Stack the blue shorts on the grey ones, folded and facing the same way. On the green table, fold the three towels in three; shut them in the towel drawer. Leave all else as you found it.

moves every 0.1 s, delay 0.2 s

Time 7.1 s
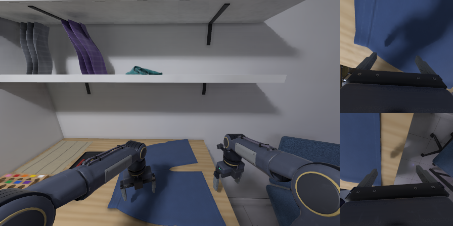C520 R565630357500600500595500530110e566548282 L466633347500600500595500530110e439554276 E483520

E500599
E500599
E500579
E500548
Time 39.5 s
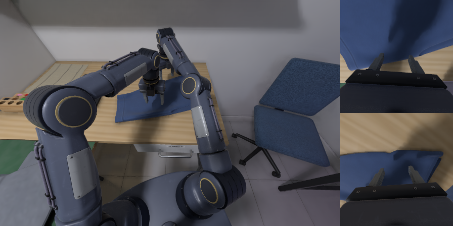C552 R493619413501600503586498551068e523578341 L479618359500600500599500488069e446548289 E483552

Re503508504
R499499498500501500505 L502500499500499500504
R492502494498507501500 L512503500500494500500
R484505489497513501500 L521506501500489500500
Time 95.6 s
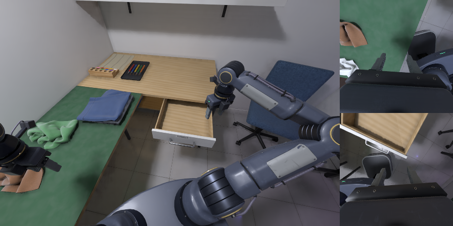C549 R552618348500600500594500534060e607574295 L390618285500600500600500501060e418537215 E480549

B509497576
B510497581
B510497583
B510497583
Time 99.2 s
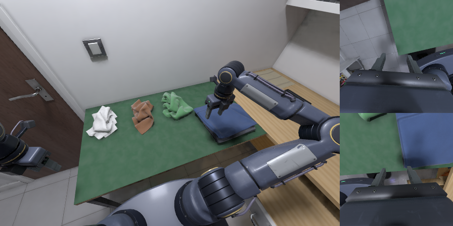C549 R552618348500600500594500534060e608574295 L390618285500600500600500501060e418537215 E480549

E568500
E576500
E561500
hold
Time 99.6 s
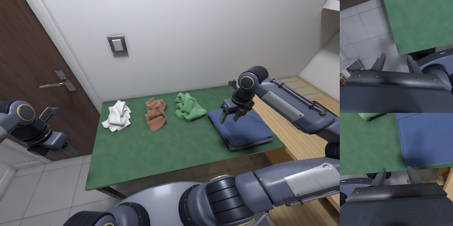C549 R567618340500600500598500521060e615574279 L399618299500600500599500487060e417537226 E488549

hold
hold
hold
hold
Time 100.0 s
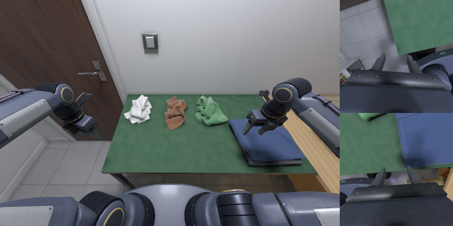C549 R589618323500600500600500500060e623574254 L415618318500600500594500467060e418537243 E500549

hold
L502500500500501500500
L511503506500507500500
L522506512500513500500
L527507515500515500500
L527507515500515500500
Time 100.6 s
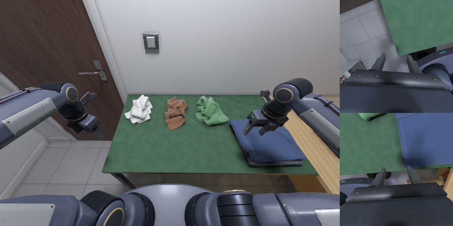C549 R589618323500600500600500500060e623574254 L419619321500600500592500460060e418537245 E500549

L527507515500516500500
L528508515500516500500
L528508515501516499500
L526507514501515499500
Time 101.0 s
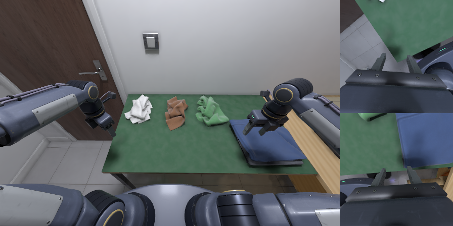C549 R589618323500600500600500500060e623574254 L431622327499600499580500440060e421535254 E500549

L526506514500515500500
L527507514500515500503
L528507515500516500500
L527507515501516500500
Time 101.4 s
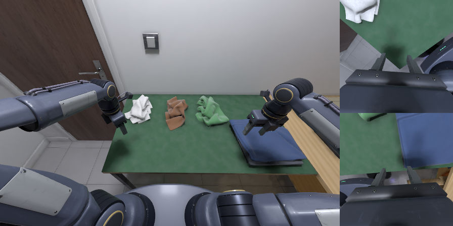C549 R589618323500600500600500500060e623574254 L441625333500600500566500425060e424535264 E500549

L527507515501515499500
L527507514500516499496
L527507514500516500500
L527507515501516500500
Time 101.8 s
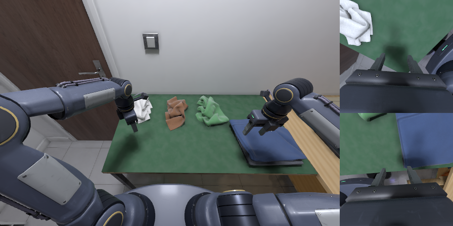C549 R589618323500600500600500500060e623574254 L455629341500600500545500410063e429536274 E500549

L526507515501515500505
L527508515500515500500
L528512514500515500500
L529516512500514499500
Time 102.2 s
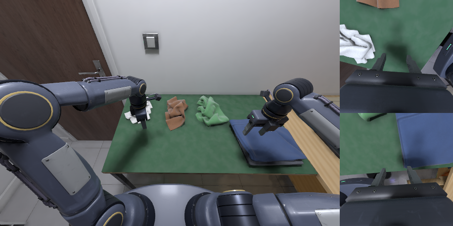C549 R589618323500600500600500500060e623574254 L466632348499600500522500402058e435538283 E500549

L530518512501514499500
L530518512501514500500
L530518512500514500500
L530517511500514499500
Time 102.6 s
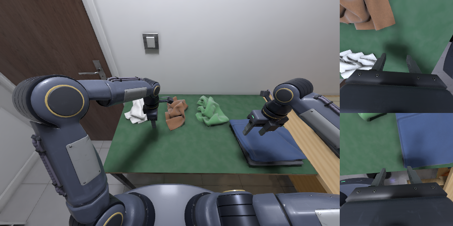C549 R589618323500600500600500500060e623574253 L478638353500600500504500400058e442542294 E500549

L530518512501514499500
L530517512501514500500
L531518512500514500500
L528516511500512499500
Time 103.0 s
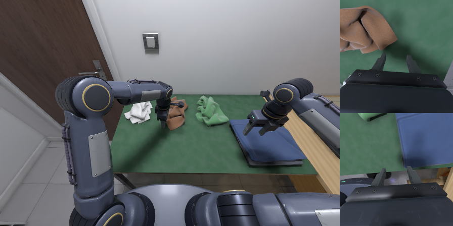C549 R589618323500600500600500500060e623574253 L493647359500600500480500402058e450549304 E500549

L516510506501508499500
L505503501501503500500
hold
hold
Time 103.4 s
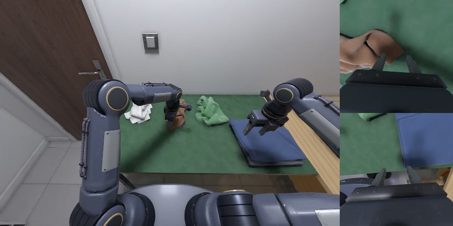C549 R589618322500600500600500500060e623574253 L502653363500600500466500406058e457556311 E500549

L498515497500500500494
L497528495e506508506
L497525496e506507505
L498513498500499499504
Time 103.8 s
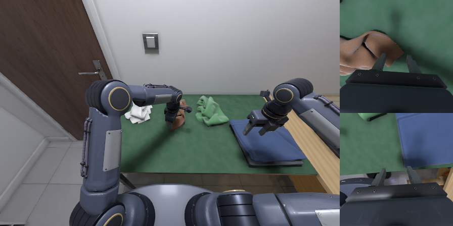C549 R589618323500600500600500500060e623574253 L502657362499600500465499406058e458556312 E500549

L499507499
L499507499
L499507499
L499507498
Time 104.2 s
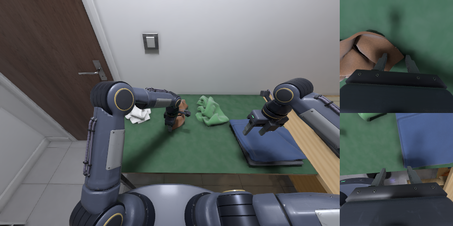C549 R589618322500600500600500500060e623574253 L502663362500600500466500406052e460559314 E500549

L499507498
hold
hold
L499506498499501501495
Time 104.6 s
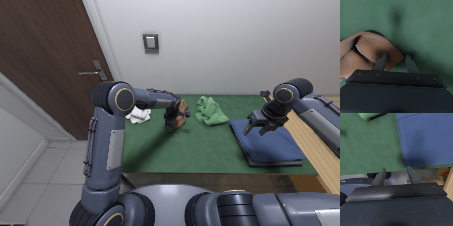C549 R589618323500600500600500500060e623574254 L502664362501600501466502406051e460559314 E500549

hold
hold
hold
hold
L498506496497500500500
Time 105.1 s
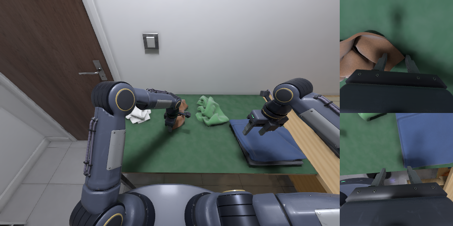C549 R589618323500600500600500500060e623574254 L502664362500600502466502406051e460559314 E500549

hold
hold
hold
hold
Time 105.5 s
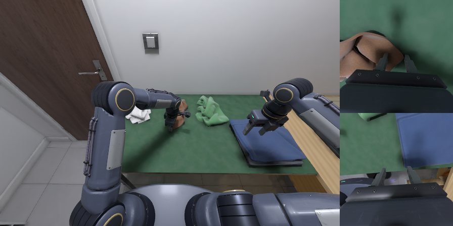C549 R589618323500600500600500500060e623574254 L502664363501600502466502406047e460559314 E500549

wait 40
L498506496498500501494
hold
hold
hold
L498505496
L498505496
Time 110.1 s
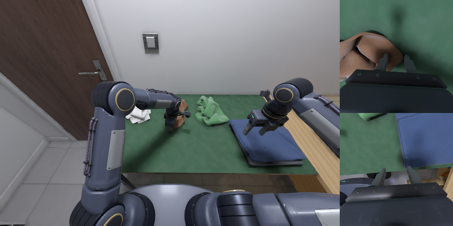C549 R589618323500600500600500500060e623574254 L502664363500600503466503406041e460559314 E500549

L498505496497500501493
hold
hold
L498504496498500500500
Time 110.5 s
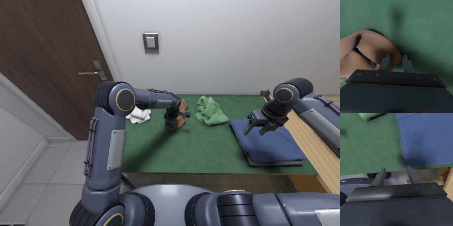C549 R589618323500600500600500500060e623574254 L502664363500600502466502406034e460559314 E500549

L498504496498500500494
hold
hold
hold
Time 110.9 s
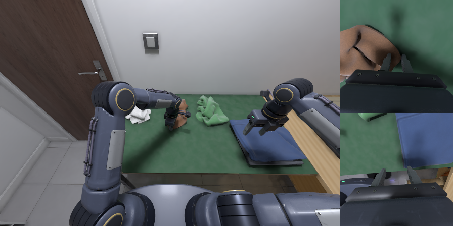C549 R589618323500600500600500500060e623574253 L502665362501600502466502406029e460559314 E500549

L497504497498500501494
hold
hold
hold
L497503496499500500494
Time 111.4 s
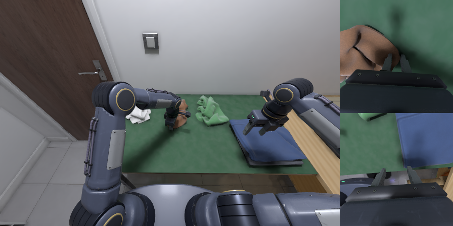C549 R589618323500600500600500500060e623574253 L502665362500600501465501406024e460559314 E500549

hold
hold
L498503497
L498503497498500501493
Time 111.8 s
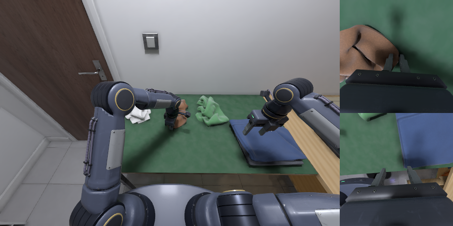C549 R589618323500600500600500500060e623574253 L502665362501600502465502406018e460559314 E500549

hold
hold
hold
L498503497499500501496
hold
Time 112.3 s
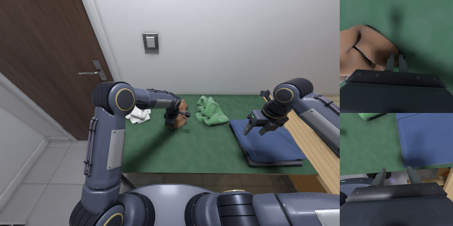C549 R589618323500600500600500500060e623574253 L502665362501600501465501406012e460559314 E500549

L498502497
hold
L498502497499500500495
hold
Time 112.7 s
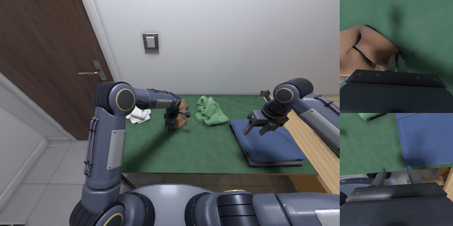C549 R589618323500600500600500500060e623574253 L502665362500600501465501406006e460559314 E500549

hold
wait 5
L498493498
L498483499
L499476501
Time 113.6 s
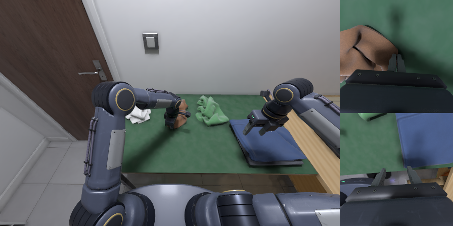C549 R589618322500600500600500500060e623574253 L502665362500600501465501406003e460559314 E500549

L499474502
L499471503
L499465504
L498463504
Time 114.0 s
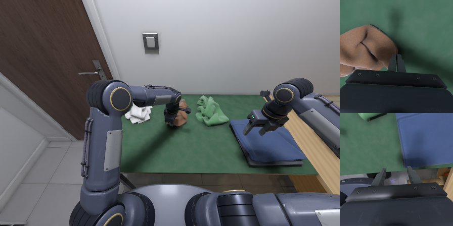C549 R589618322500600500600500500060e623574253 L502656363500600500465500406003e458556312 E500549

L498462504
L498463503
L498463504
L498464504
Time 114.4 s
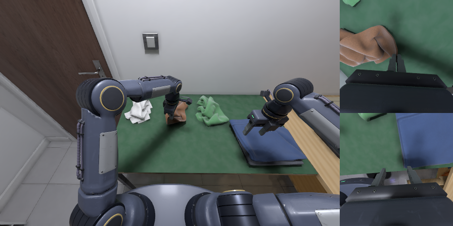C549 R589618322500600500600500500060e623574253 L501641365500600500465500406003e456552308 E500549

L498462504
L498462504
L498463503
L498463503
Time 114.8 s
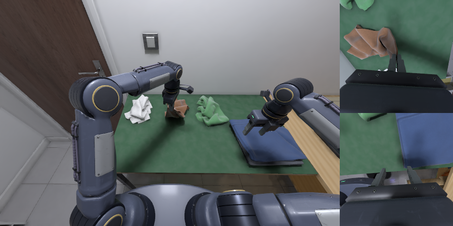C549 R589618322500600500600500500060e623574253 L501625367500600500465500406003e455550305 E500549

L498463503501500500500
L496462499505500498500
L495462494509499497500
L494461492511499496500
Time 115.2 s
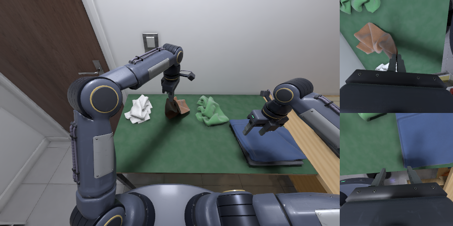C549 R589618322500600500600500500060e623574253 L500609369500600501465501406003e455549304 E500549

L494459492511500496500
L494460492511500496500
L495461492511500496500
L495460492511500496500
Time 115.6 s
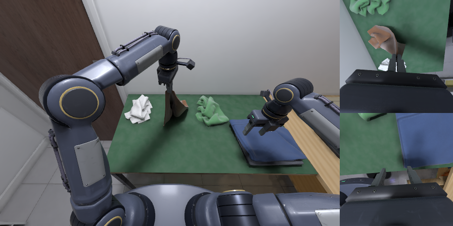C549 R589618322500600500600500500060e623574253 L498592366505599515466516407003e450542294 E500549

L494460492511500496500
L494460492511500495500
L494461492511500496500
L493462491511501496500
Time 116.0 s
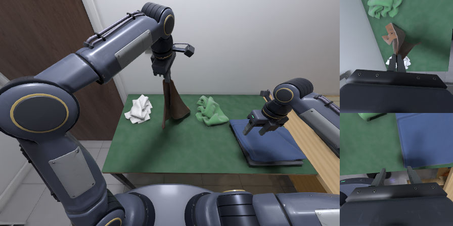C549 R589618323500600500600500500060e623574253 L497578364510595529467530411003e444537284 E500549

L493465490511502495500
L492466490512502495500
L492467490511502495500
L492467489511502495500
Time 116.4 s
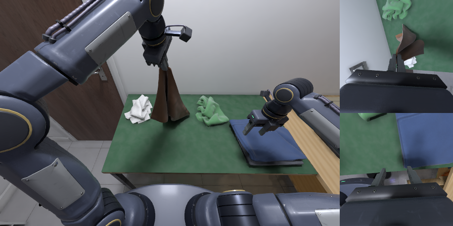C549 R589618323500600500600500500060e623574253 L495561360516589543469546417003e438535275 E500549

L492467489511502495500
L492466489511502495500
L492466490511502495500
L492466490511502496500
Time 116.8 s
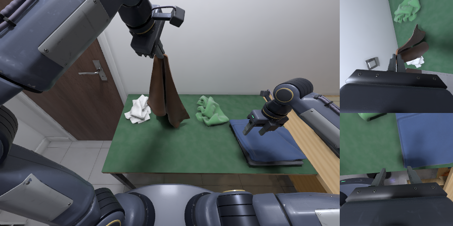C549 R589618323500600500600500500060e623574254 L492547356524579556470561427003e432534267 E500549

L492466489512502495500
L492467488511502495500
L493468489511502496500
L495480493507501497500
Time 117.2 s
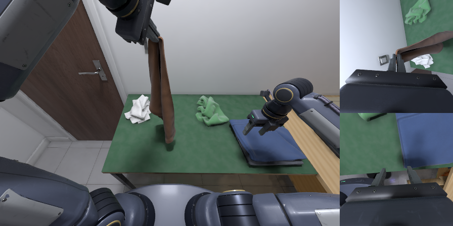C549 R589618323500600500600500500060e623574254 L489533352530567567473574438003e427534261 E500549

L498493497
hold
hold
hold
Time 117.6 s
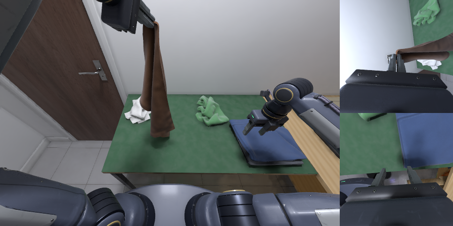C549 R589618323500600500600500500060e623574254 L486523349535557574476582448003e424534257 E500549

hold
hold
hold
hold
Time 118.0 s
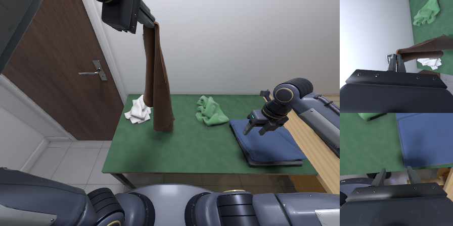C549 R589618323500600500600500500060e623574254 L487523349535557574476582448003e424534257 E500549

hold
hold
hold
hold
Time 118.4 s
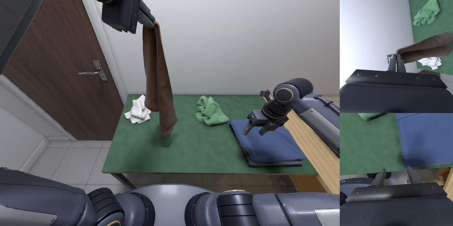C549 R589618323500600500600500500060e623574254 L487523349535557574476582448003e424534257 E500549

hold
hold
hold
hold
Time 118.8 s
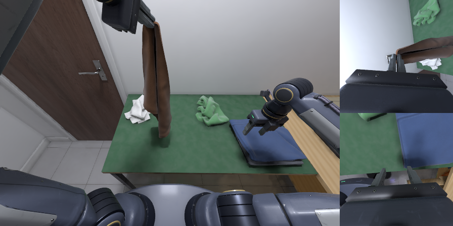C549 R589618323500600500600500500060e623574254 L487523349535557574476582448003e424534257 E500549

hold
hold
hold
hold
